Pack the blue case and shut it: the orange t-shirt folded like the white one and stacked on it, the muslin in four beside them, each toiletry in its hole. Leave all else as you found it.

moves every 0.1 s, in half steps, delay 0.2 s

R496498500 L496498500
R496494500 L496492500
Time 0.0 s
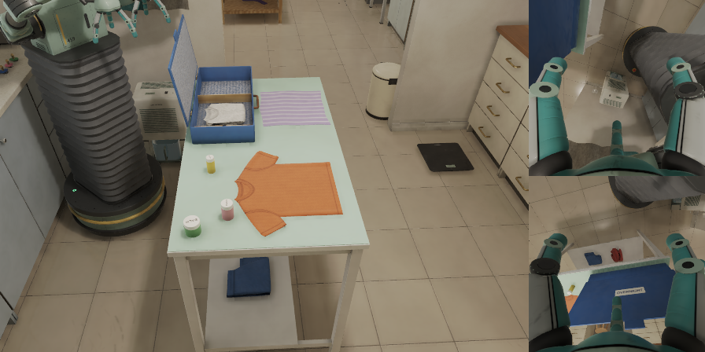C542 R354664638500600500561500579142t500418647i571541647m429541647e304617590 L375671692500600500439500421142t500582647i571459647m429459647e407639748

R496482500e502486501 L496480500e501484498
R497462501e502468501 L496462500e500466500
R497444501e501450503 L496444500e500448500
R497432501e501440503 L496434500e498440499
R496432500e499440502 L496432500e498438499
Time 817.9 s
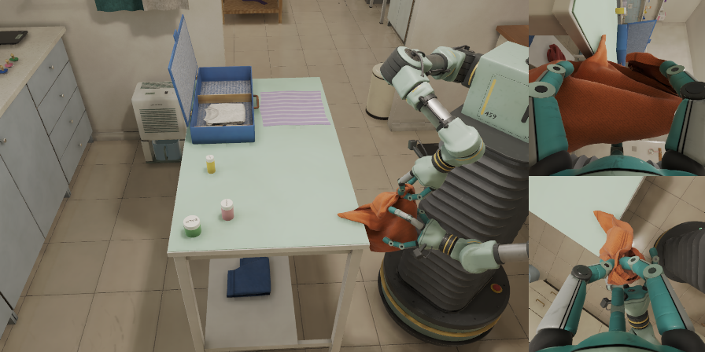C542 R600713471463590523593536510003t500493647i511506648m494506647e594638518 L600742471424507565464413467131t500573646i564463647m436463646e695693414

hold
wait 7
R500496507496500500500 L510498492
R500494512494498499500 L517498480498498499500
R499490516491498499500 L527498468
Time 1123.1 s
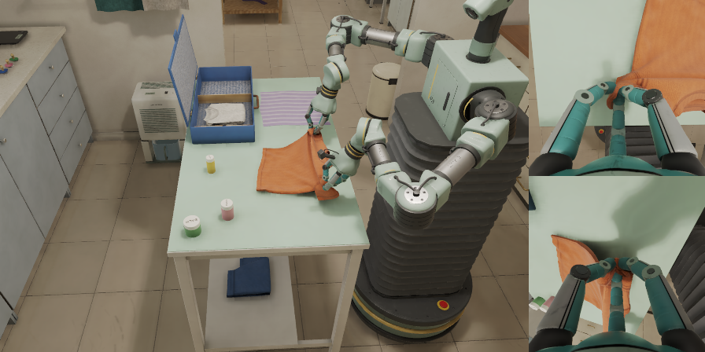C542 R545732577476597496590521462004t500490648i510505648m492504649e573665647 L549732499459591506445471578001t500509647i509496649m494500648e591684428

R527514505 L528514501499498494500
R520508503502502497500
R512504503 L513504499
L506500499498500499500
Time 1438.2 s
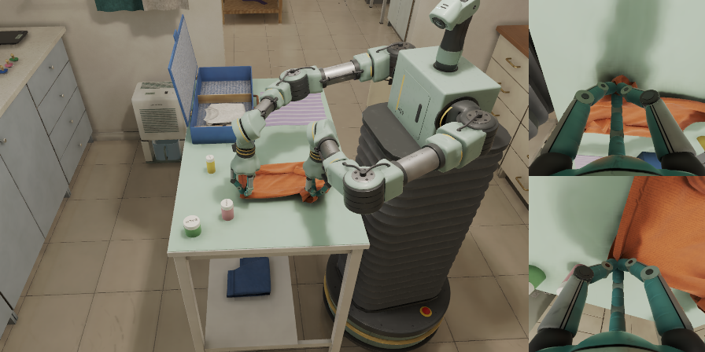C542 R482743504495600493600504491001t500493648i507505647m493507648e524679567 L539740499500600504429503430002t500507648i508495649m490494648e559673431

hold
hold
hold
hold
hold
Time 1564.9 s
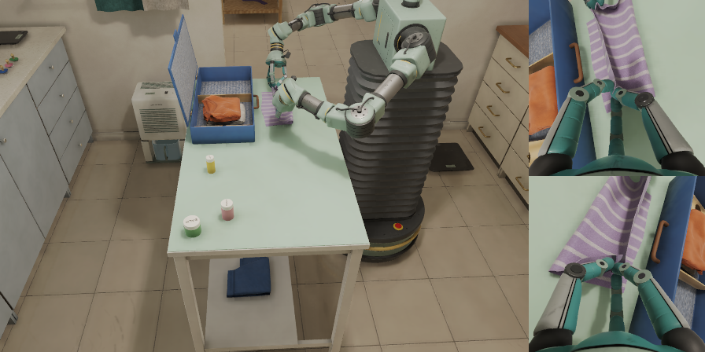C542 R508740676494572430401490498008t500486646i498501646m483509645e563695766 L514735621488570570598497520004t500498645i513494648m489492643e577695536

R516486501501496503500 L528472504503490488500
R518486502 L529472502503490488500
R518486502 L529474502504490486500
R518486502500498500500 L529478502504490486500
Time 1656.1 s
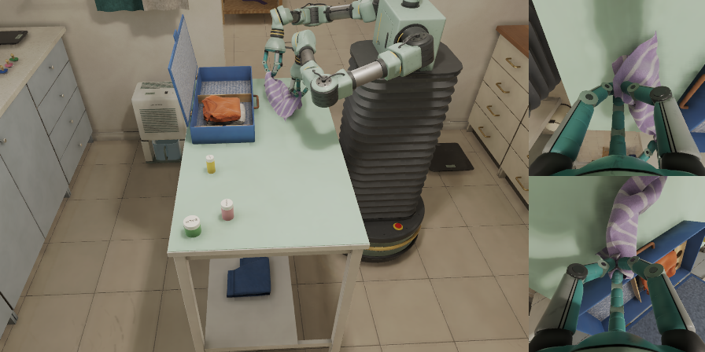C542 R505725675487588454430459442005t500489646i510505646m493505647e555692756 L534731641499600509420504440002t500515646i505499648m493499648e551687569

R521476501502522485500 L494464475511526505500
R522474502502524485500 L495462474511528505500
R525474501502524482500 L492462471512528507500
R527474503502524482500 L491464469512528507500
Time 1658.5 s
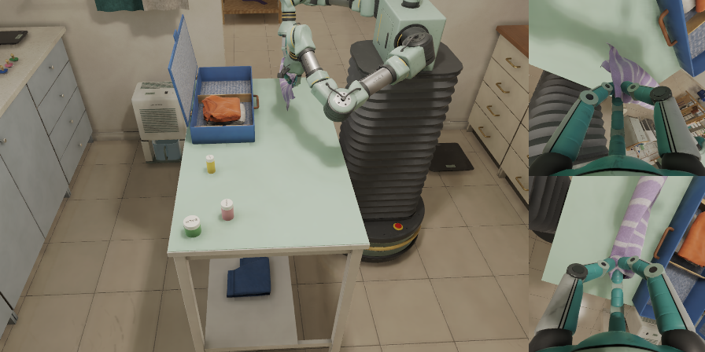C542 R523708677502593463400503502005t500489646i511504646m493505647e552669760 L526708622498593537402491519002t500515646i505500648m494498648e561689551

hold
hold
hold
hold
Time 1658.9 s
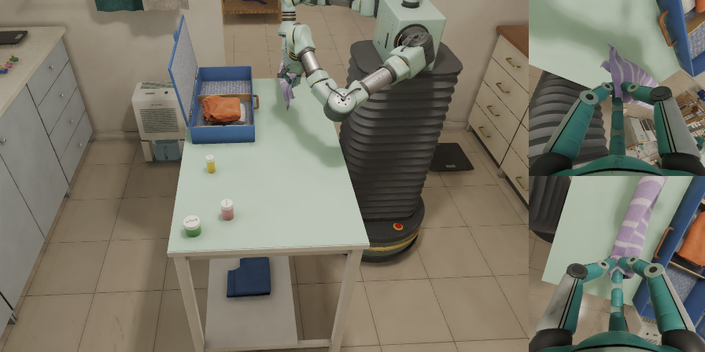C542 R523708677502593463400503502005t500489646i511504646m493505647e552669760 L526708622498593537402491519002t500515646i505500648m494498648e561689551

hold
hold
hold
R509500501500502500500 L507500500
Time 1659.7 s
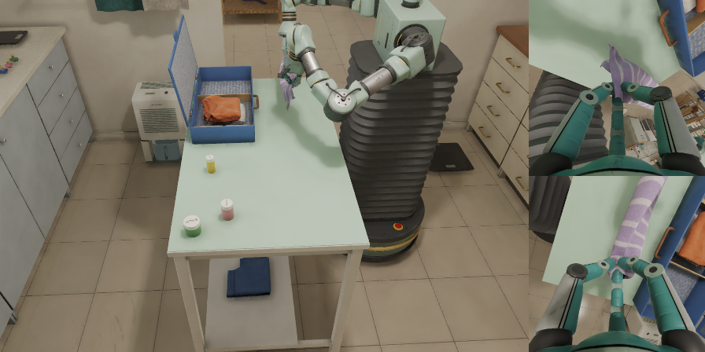C542 R524708677502593463400504503005t500489646i511504646m493505647e553669761 L527708622498593537402491519002t500515646i505500648m494498648e562689550

R521508501499508497500 L521510501e507518500
R521510501499508497500 L522510502e507518500
R523510500500508496500 L524510503e507518500
R526510500500508496500 L525510501e508518498
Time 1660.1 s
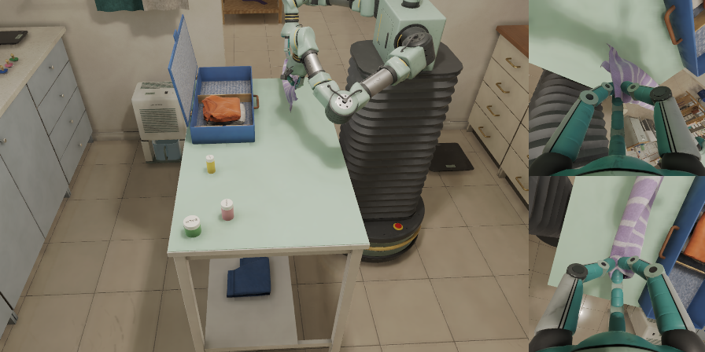C542 R526710677502593463400505507005t500489646i511504646m493505647e554669762 L529710622498593537402491519002t500515646i505500648m494498648e563691550

R526510500500508496500 L525512501
R528510501501508498500 L528512501
R527512503501510498500 L528512501
R529512502500510496500 L529512502
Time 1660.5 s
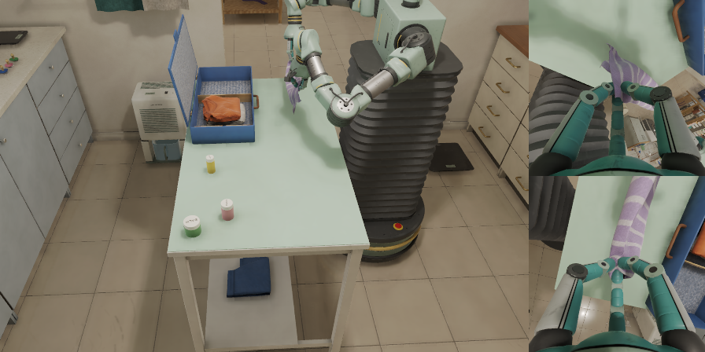C542 R530712677503593463401507512005t500489646i511504646m493505647e555670763 L533712622498593537402491519002t500515646i505500648m494498648e564694549

R529512502500510496500 L529514502
R532514501 L534514502
R537514502 L537514502
R541514502 L539514501
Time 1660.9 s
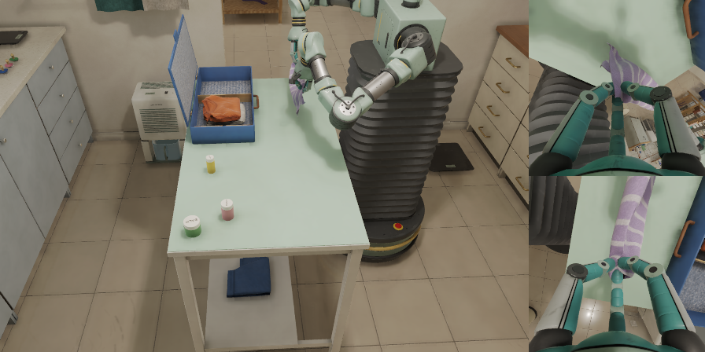C542 R534714677502593463402509517005t500489646i511504646m493505647e556671765 L537714623498593537402491519002t500515646i505500648m494498648e566696548

R543514503 L541514502
R543514503 L543514503
R541514502 L541516502
R535516501 L537516502
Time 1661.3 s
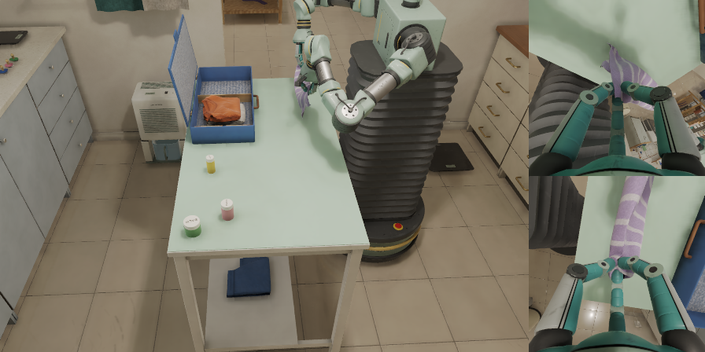C542 R540717678502593463402510518005t500489646i511504646m493505647e557672766 L543717623498593537402491519002t500515646i505500648m494498648e568698546

R528516501e507524504 L528516501
R513518501499500497500e504524500 L513516501
R499518502 L500518500501502498500
R484520499499500497500 L484520499
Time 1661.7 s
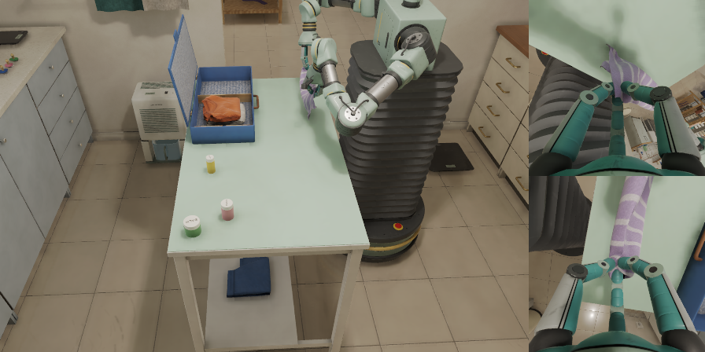C542 R546720678502593463402510518005t500489646i511504646m493505647e559674768 L549720623498593537402490519002t500515646i505500648m494498648e571700544

R471520498500500496500 L471520498500502496500e499524516
R463520496 L463520498e496524521
R460518496500500496500 L461518499500500496500
R460514496500500496500 L460516496500500496500
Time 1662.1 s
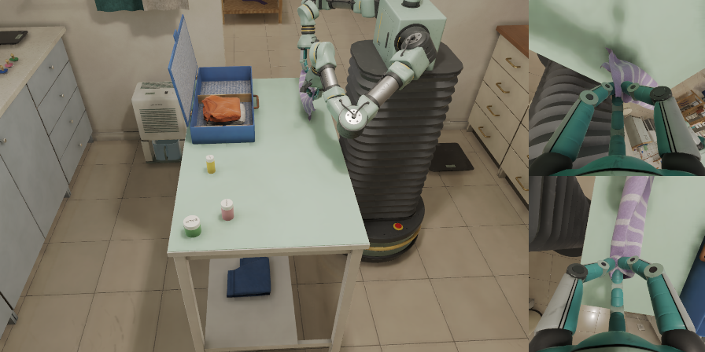C542 R544723678504593463402511518005t500489646i511504646m493505647e559677767 L547723623499593537402492519002t500515646i505500648m494498648e572703545

R462512497500498496500 L462512497500500496500
R462510497500498496500 L462510497500500496500
R462510497 L462508497500500496500
R462508497500500496500 L462508497500500496500
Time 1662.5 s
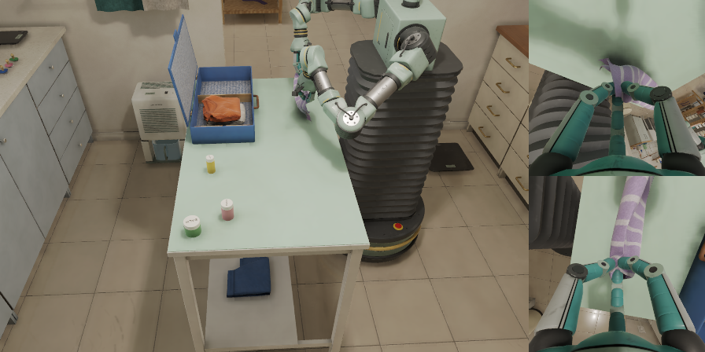C542 R537726677507593463403514518005t500489646i511504646m493505647e557679765 L540727623503593538402495520002t500515646i505500648m494498648e571706548

R463510498500500496500 L462510497500502496500
R463512498501500494500 L463512498499502494500
R466514498503500495500 L466514498
R467516496503498495500 L468514499498500496500
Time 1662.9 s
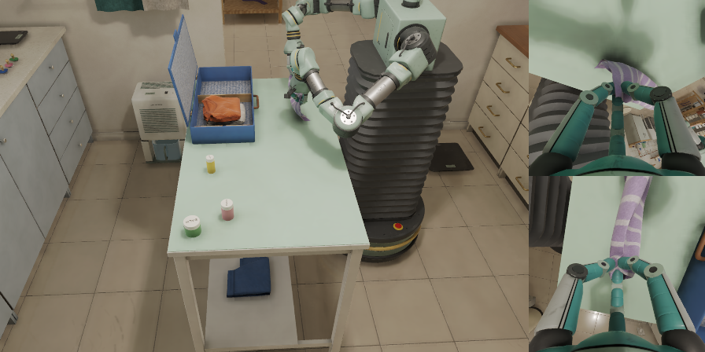C542 R531728677510592463403517517005t500489646i511504646m493505647e555680762 L534728623505592538402498520002t500515646i505500648m494498648e569706551

R469516497503498495500 L469516497498500496500
R471518498 L469518497496500495500e485506528
R471520498503500495500 L471520498496502495500e485510531
R472520499503500495500 L469520500499502494500
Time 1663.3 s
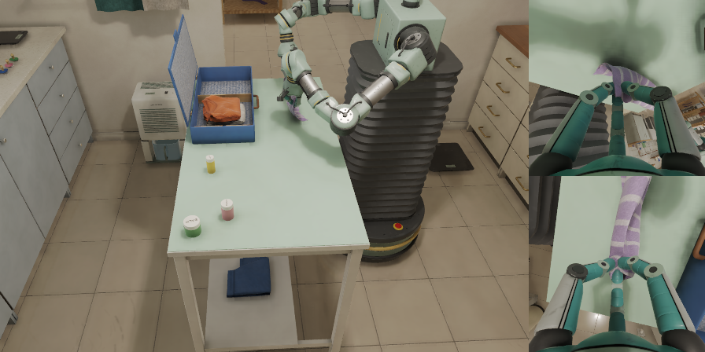C542 R525731677513593464403520517005t500489646i511504646m493505647e553681758 L528731622508593537402501521002t500515646i505500648m494498648e567706554

R472520499 L471520498499502494500
R473520497502498497500 L472518499
R473518497502498497500 L473518497498500496500
R474518496503498495500 L475518499498500496500
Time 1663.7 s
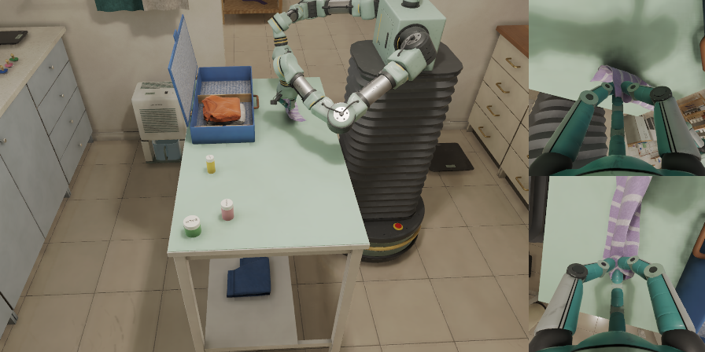C542 R520735677516593466404523517005t500489646i511504646m493505647e551683755 L523735622512593536402505522002t500515646i505500648m494498648e565707558

R475516499 L475516499498500496500
R475516499504500498500 L476516497498500496500
R477516500504500498500 L478516498498502496500
R478514498504500498500 L478514498498502496500
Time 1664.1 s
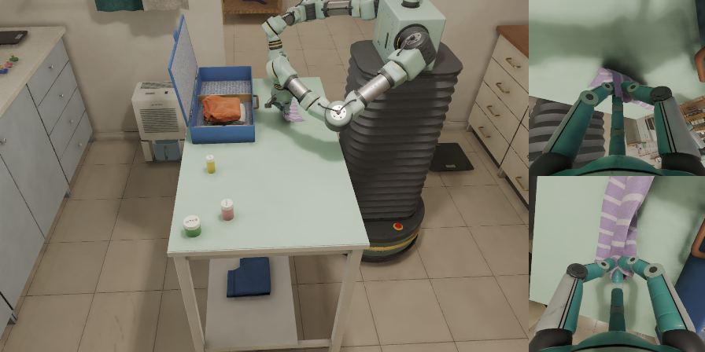C542 R515738676519593467405525516005t500489646i511504646m493505647e549684750 L518738622515593534403507522002t500515646i505500648m494498648e563707562

R478514498502498497500 L479514499
R479512499502500497500 L479512499498500496500
R480512497502498497500 L479512499
R482512498502500497500 L482510498498500496500
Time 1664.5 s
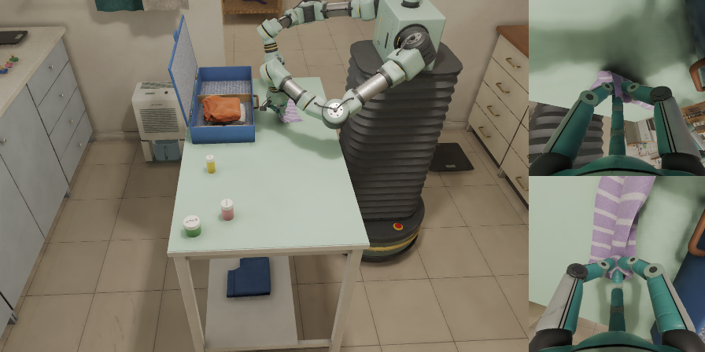C542 R511741676521593469405526516005t500489646i511504646m493505647e547685747 L514741621517593533403510523002t500515646i505500648m494498648e561707565

R482512498502500497500 L482510498
R484510499 L484510499
R484510499502500497500 L484510499498500499500
R487508499 L487510499497502498500
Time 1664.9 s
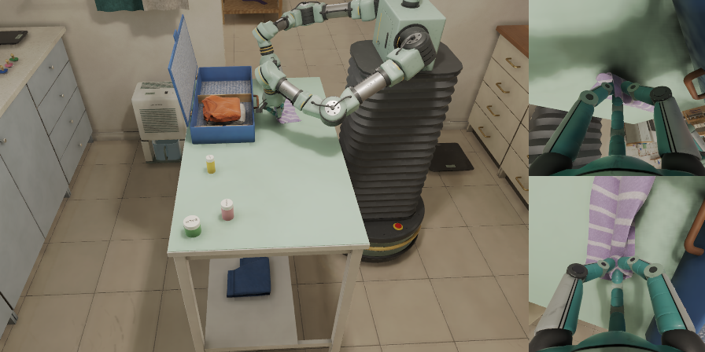C542 R508744676523593470406529516005t500489646i511504646m493505647e545685743 L511744621519593532403512523002t500515646i505500648m494498648e559707569

R489508498 L488508500
hold
R497502501502500501500 L498500499500500500500
hold
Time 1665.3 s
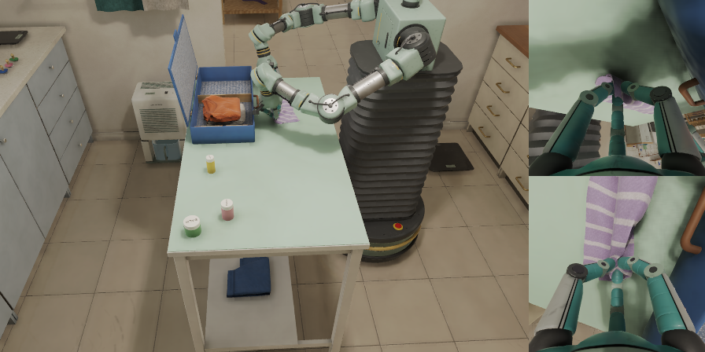C542 R505746676525592471406530516005t500489646i511504646m493505647e544686739 L508746621521593531404514523002t500515646i505500648m494498648e558706572

hold
hold
R503494499498502499500 L504492500503496499500
R506490499496504500500 L507488500506492499500
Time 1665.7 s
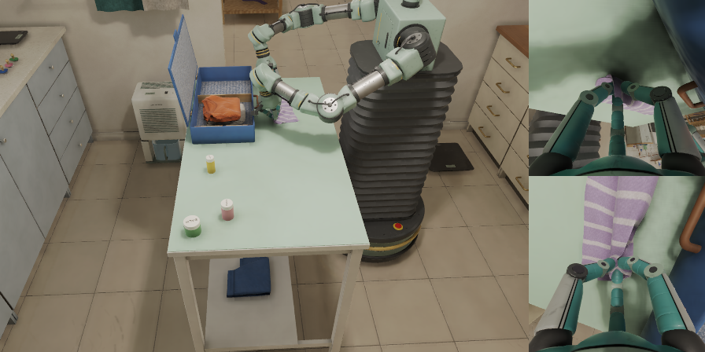C542 R504746676524593471406530516005t500489646i511504646m493505647e544686739 L507746621521593531404514523002t500515646i505500648m494498648e557706573

R507488500493506500500 L512484500507488500500
R509486501493506500500 L514482500507486500500
R511486502493508500500 L515480498508484498500
R511484502491508499500 L515480498510484499500
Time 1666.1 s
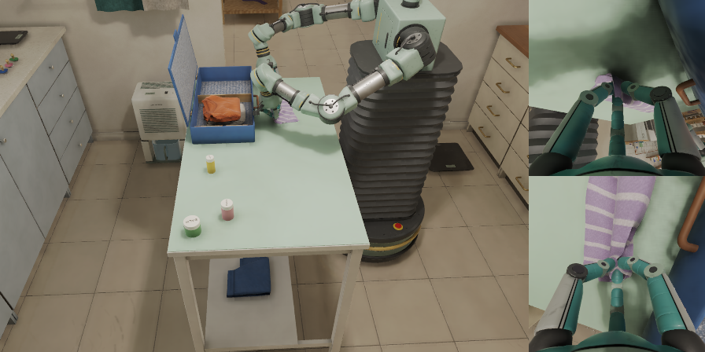C542 R505745676524592469406530518005t500489646i511504646m493505647e545686740 L508745621520592534403514519002t500515646i505500648m494498648e558706571

R511484502491508499500 L517480499511482497500
R512484503491508499500 L517478499512482500500
R512482503490510501500 L519478500513480499500
R515482502488510500500 L519478500513480499500
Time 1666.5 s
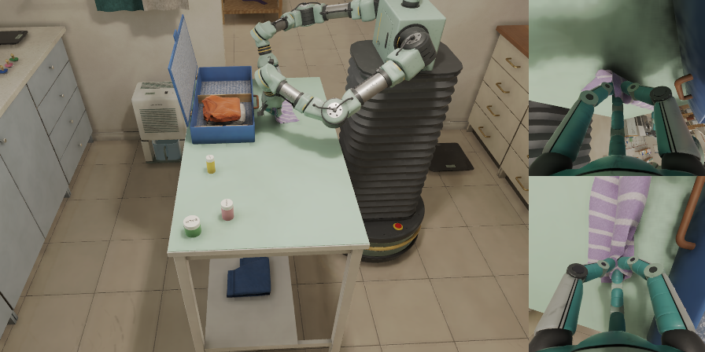C542 R506743676523590464407532520005t500489646i511504646m493505647e546686743 L510742621517590541402514511002t500515646i505500648m494498648e561708567

R517480503488512500500 L521478501513478499500e522518483
R518480502488512500500 L521476501513478499500
R520480503488512500500 L522478499513476499500
R522480502488512500500e518512528 L523476500513476499500
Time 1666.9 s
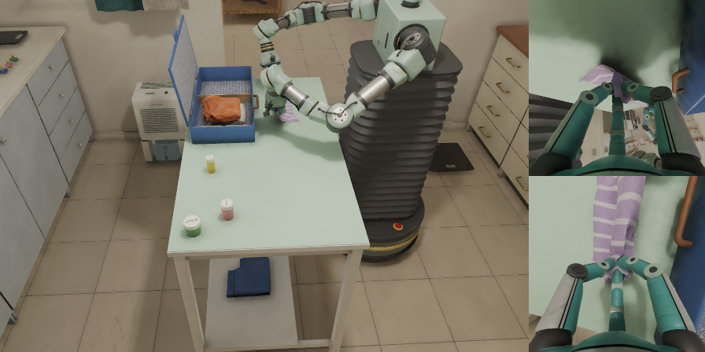C542 R508740676520588457409533524005t500489646i511504646m493505647e548687748 L513739621512587548401514500002t500515646i506500648m494498648e564710562

R522478502487512499500e520514529 L524476499512476496500
R522476502487512499500 L526476500511476490500
R524476503488512497500 L526476500510474487500
R527474503488514497500 L526474500510474485500
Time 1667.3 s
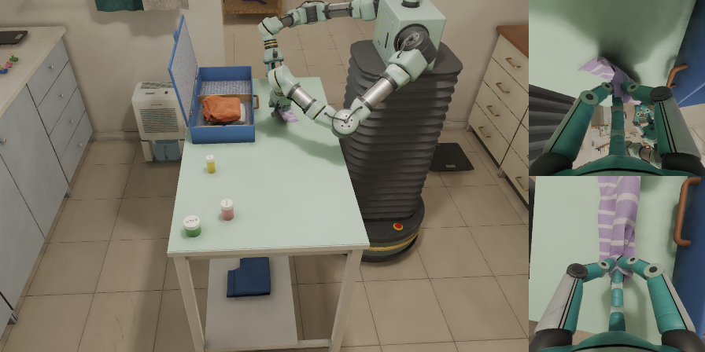C542 R511737676517585450410535528005t500489646i511504646m493505647e552688754 L516735622506583556402516488002t500515646i506500649m494498648e569713558

R528472504489514495500 L528474501508474484500i485506491
R531470503488514493500 L528474501508474484500
R534468502489514491500 L529474502509474482500
R538466503490516489500 L531476500509474482500
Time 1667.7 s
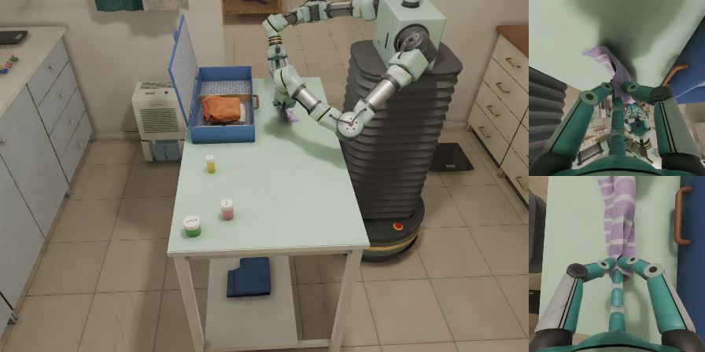C542 R515733676514581443413538532005t500489646i511504646m493505647e556689759 L520731622504580560407525474002t500515646i506500649m494499648e572713553

R541466502490516489500 L532474501509474482500
R543468503490516489500 L532476501509472482500
R543470503490516489500 L532478501509472482500
R545472504490516489500 L533480500510470480500
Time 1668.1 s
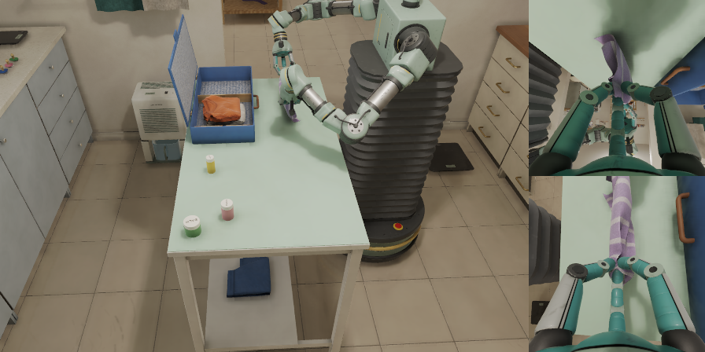C542 R521728677514577437419545537005t500489646i511504646m493505647e560688765 L525727622503576564414535462002t500515646i506500649m494499647e575712549

R545476504490516489500 L533482500510472480500e525506483
R546480502491516488500 L535484501508472479500
R547484504494516487500 L536486503508472479500
R550488503495516485500 L538490503507472478500
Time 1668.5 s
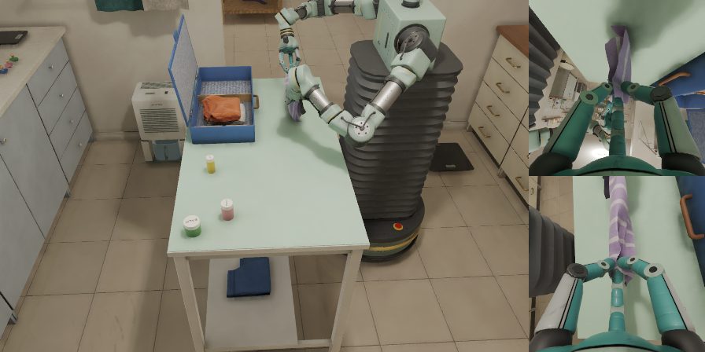C542 R527724677512572432425552542005t500489646i511504646m493505647e564687771 L530724622500573568426546451002t500515646i506500649m494499647e580712544

R552488504496514483500 L539490501506474475500
R552490504496514483500 L541490502506474475500
R547490504496514483500 L541490502506474475500
R541492502498516485500 L541492502506474475500
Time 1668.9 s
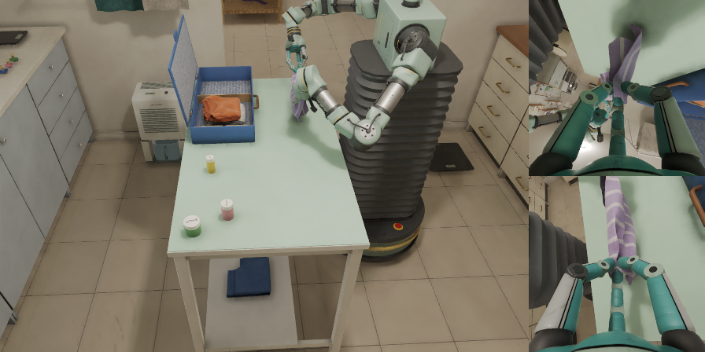C542 R535722677512570429434559547005t500489646i511504646m493505647e569686775 L535723623498571571441556442002t500515646i506500649m494499647e584713541

R531494500498516485500 L539492501506474475500
R519496500498516485500 L535494501506476475500
R504502500498514485500 L528494501506476475500
R493508500498514485500 L521496501506476475500
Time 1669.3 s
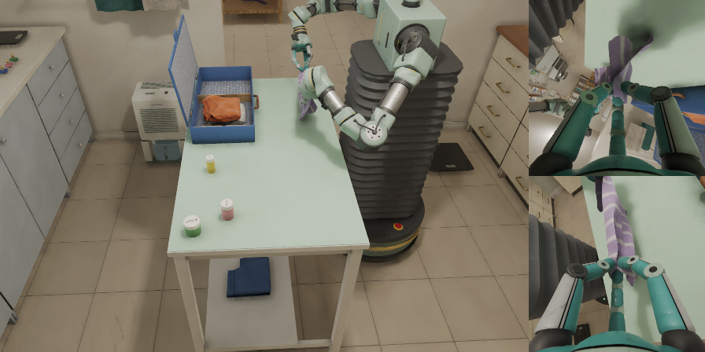C542 R541721678511567427444565551005t500489646i511504646m493505647e573685779 L542722623497569573458565437002t500515646i506500649m494499647e589712537

R481514500498514485500 L512498500503476476500
R472518499500514486500 L503502499503476476500e504502498
R466520498500514486500 L491506499503476476500
R462524497500514486500 L480512497503476476500
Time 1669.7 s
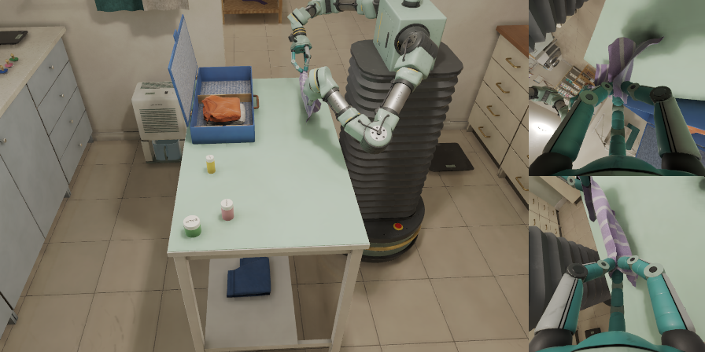C542 R540723678511565425454570555005t500489646i511504646m493505647e574686779 L545722623497567574477571434002t500515646i506500649m494499647e591711534

R462524497500514486500 L472516496500478477500
R463524498500514486500 L466520498500478477500
R464526497501512487500 L463522498500480477500
R463526498501512487500 L463524498502480478500
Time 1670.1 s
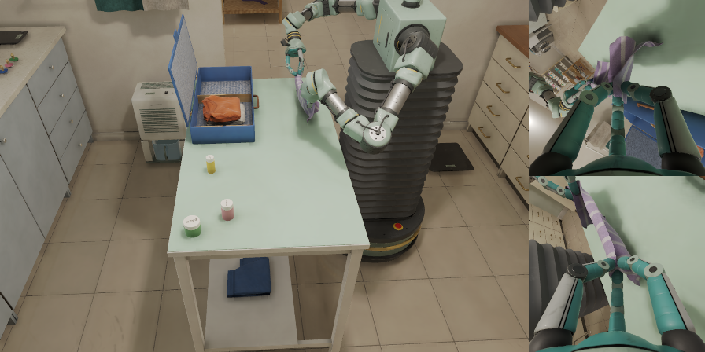C542 R533727677511564424464574557005t500489646i511504646m493505647e572688777 L541724623496567574495574433002t500515646i506500649m494499647e591711534

R462528497503510488500 L463524498501480479500
R462528497503510488500 L464524497501480479500
R462528497503510488500 L462526497500480481500
R462526497502512489500 L460526496500482481500
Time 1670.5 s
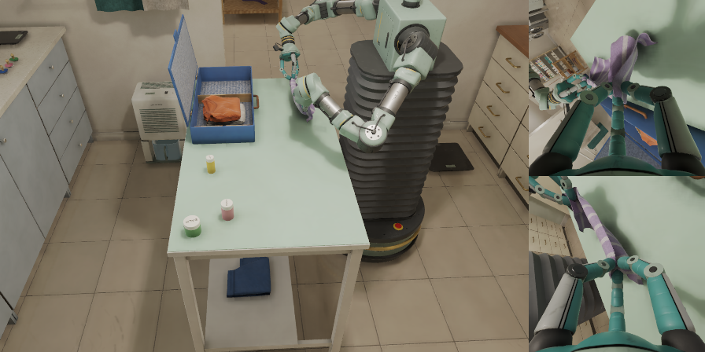C542 R527732677511564424474576560005t500489646i511503646m493505647e569690774 L535728623496567574512574434002t500515646i506500649m494499647e589712537

R463524498502510489500 L460528496500482481500
R465524499502510489500 L460528496502482482500
R468522499501508491500 L460528496501484484500
R468522499503508492500 L460528496501484484500e479510527
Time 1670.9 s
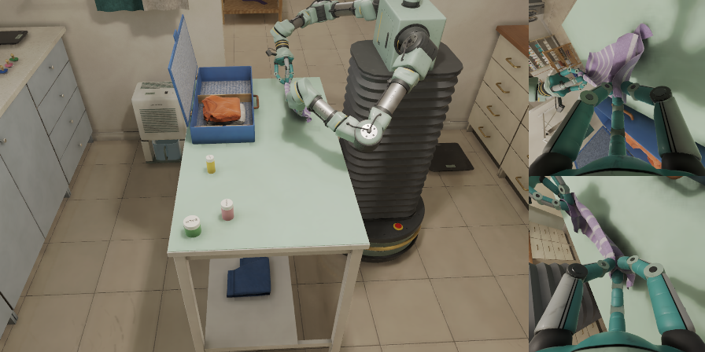C542 R520736676511564424483577562005t500489646i511503646m493505647e566692770 L528733622496567574527572436002t500515646i506500649m494499647e586712539

R471520498503508492500 L459528498500486486500e476510530
R472518499501508494500 L459528498497486486500e474508531
R475516499501506494500 L457526497496488488500
R477516500501506494500 L460526496496488488500
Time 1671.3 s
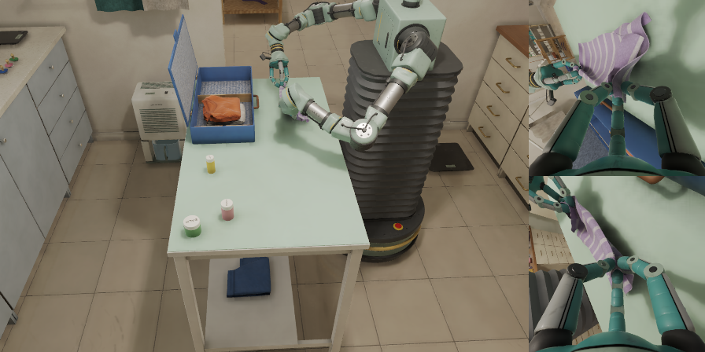C542 R515740676511564424489577563005t500489646i511503646m493505647e563694766 L521738622496567574539569439002t500515646i506500649m494499647e583714543

R478514498501506494500 L460524496496488491500
R479512499 L463522496496490491500
R486508500 L475516499
R493504500501502498500
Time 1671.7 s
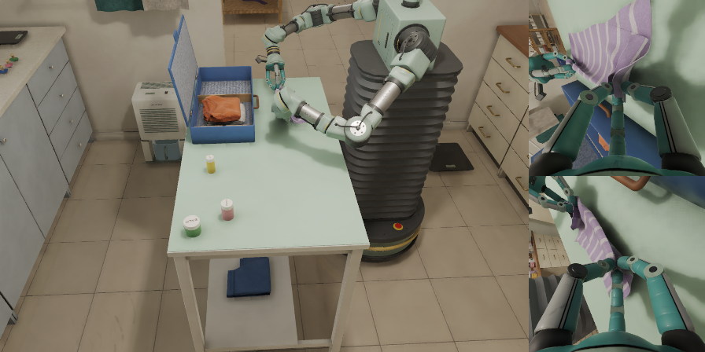C542 R510743676511564424494577564005t500489646i511503646m493505647e561695763 L514743621496569572547565441002t500515646i506500649m494499647e579714547

hold
hold
L501496498
hold
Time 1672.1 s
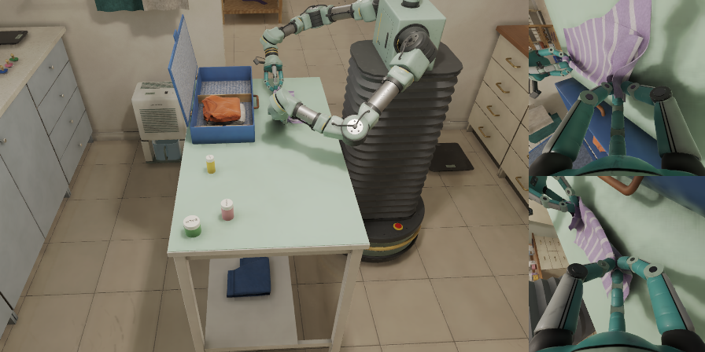C542 R509745676511564424496577564005t500489646i511503646m493505647e560696761 L511744621496570572550563441002t500515646i506500649m494499647e577714549

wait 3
R499498502502500501500 L498500499498498499500
R494500501504500500500 L494502499496498500500
R489504503507500500500 L490504496
R487506501509498501500 L488504497493500500500
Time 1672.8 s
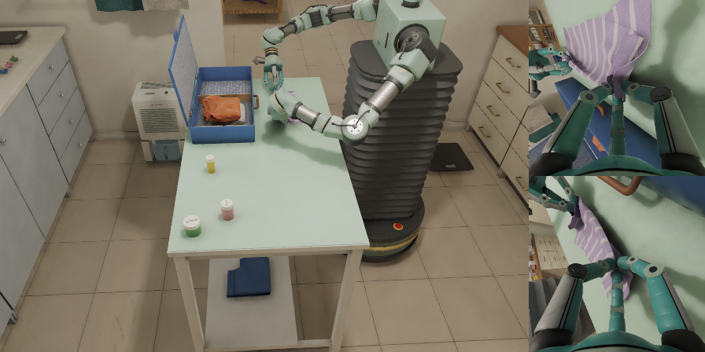C542 R509745676511564424496576564005t500489646i511503646m493505647e560696761 L511745621496570571550563441002t500515646i506500649m494499647e577714549

R486508500512498500500 L486506496491500499500
R486508500513498501500 L488506497490500501500
R487508501513500501500 L490506496490500501500
R490508501511500502500 L493506496491500499500
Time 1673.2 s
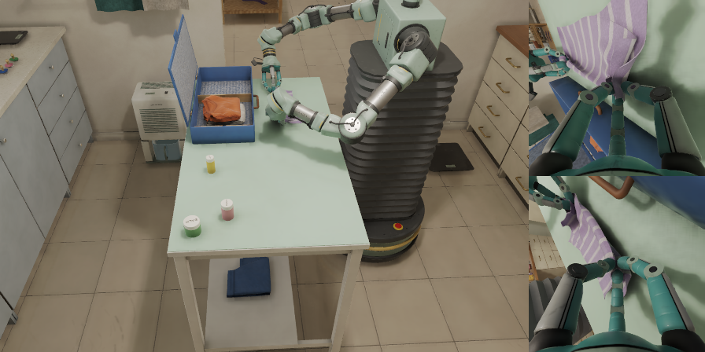C542 R506746676512568428495573568005t500489646i511503646m493505647e557695759 L508746621496573569550561439002t500515646i506499649m494499647e575713551

R493506500511500502500 L495506497491500499500
R494504501509498501500 L497504498
hold
hold
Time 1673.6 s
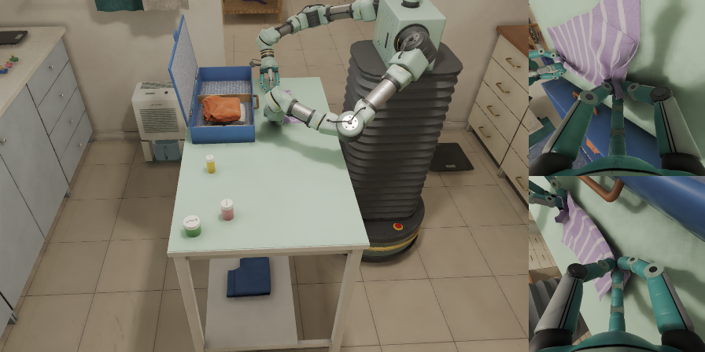C542 R504748676511573432495569573005t500489646i511503646m493505647e555693756 L507748620497576565550558436002t500515646i506499649m494498647e573712552

R502498501
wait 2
Rt500506497i491497495m509494494 Lt500495498i487505492m511504494
Rt500499499i498501498m500499498 Lt500500499i498499496m501499497
Rt500492500i505506500m491504499 Lt500505501i509492498m491493499
Rt500490501i508507501m489506500 Lt500506501i512490499m487491500
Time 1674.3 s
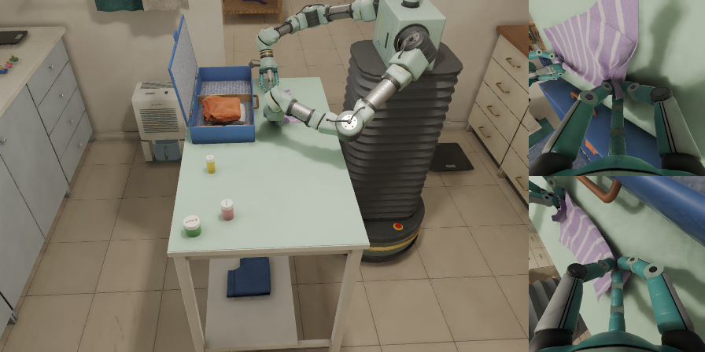C542 R504748676512574434494567574005t500489646i511503646m493505647e554693755 L507748620497576564550557435002t500515646i506499649m494498647e572712553

Rt500491501i508507501m489506501 Lt500506501i513490499m487491500
Rt500496500i505503501m494503501 Lt500503500i508495500m492495500
Li503498500m497499500
hold
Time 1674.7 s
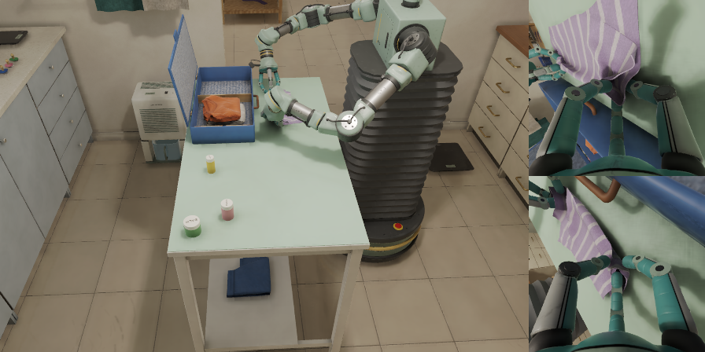C542 R504749676512574434494567574024t500479647i517510647m483510646e554693755 L507748620497577564550557435024t500521647i516490647m484490647e572712552

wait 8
R503490511 L503494492
R501482522 L502488485
R500472531 L502482478
R500468533502500501500 L503478476
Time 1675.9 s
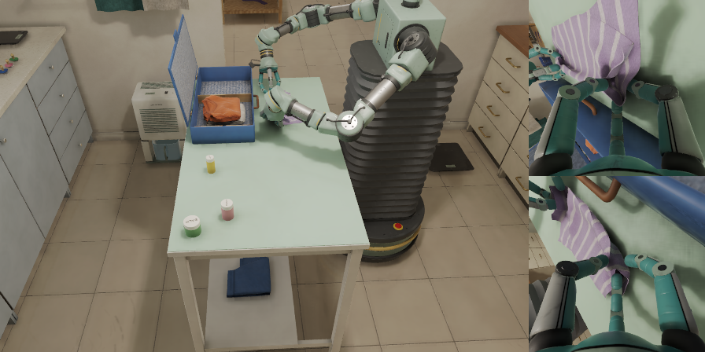C542 R504748677512574434494567574028t500478646i519511647m481511647e554693755 L507748620497576564550557435029t500522646i519489647m481489646e572712552

R503464530504496505500 L504474474497500501500
R504462528509492508500 L507472474496500500500
R506460525511490512500 L507466474491500499500
R507458523515488514500 L507464474487500499500
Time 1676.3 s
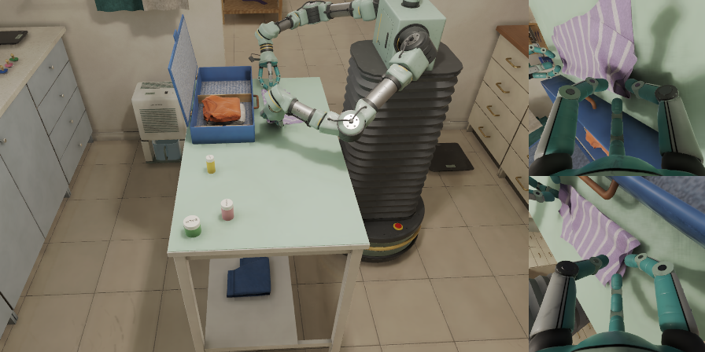C542 R503743682511575435493566575028t500478646i519511647m481511647e556690759 L507744616496577564550557435029t500522646i519488647m481489647e573710550

R508460517515486514500 L508458476484500499500
R509460512517486515500 L512458481484500499500
R510464506517484515500 L511458486481500500500
R511464502515482514500 L511460493481502500500
